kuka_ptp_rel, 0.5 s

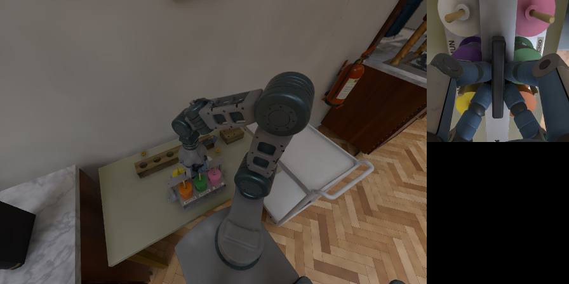R joints 48 -81 -8 137 -1 53 -101, 367 9 150, -3 -1 -100, -70 71 1, 18, tips 0 -19 157, 19 0 157, 0 19 157, -19 0 156. Torso joints 586. Base. Camera 8 125 754, 57 -32 -76, -49 -87 0

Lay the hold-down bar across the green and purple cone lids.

PTP_REL {A1 -0.16, A2 0.32, A3 2.14, A4 1.77, A5 0.06, A6 -3.90, A7 -0.23}
GRIP(3.5)
SET_middle({middle_x 1.0, middle_y 0.0, middle_z 0.0})
